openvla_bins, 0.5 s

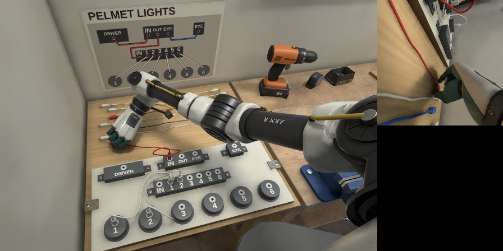R -253 57 823, -68 48 56, -8 71 -70, 10, tips 15 29 125, 15 65 125, 6 44 74, -10 40 66, -22 39 59. Base. Camera 677, 4 -67 -74

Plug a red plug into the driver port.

127 129 128 128 128 128 4 128 133 128 128 125 128 128 128 128 128 128 128 128 128 128 128 128 128
